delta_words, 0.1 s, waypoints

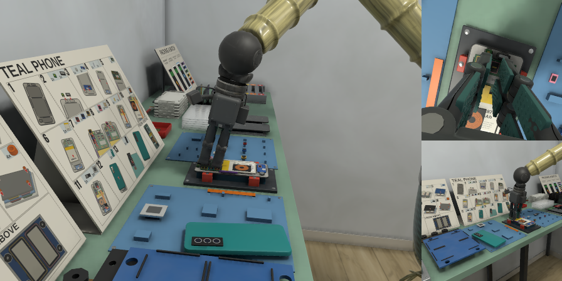R 15 290 711, -20 98 3, 12 0 99, 14. Camera 338, 1 34 94, 100 -4 0

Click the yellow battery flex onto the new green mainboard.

R up 7 away 1 ccw 1 open 1
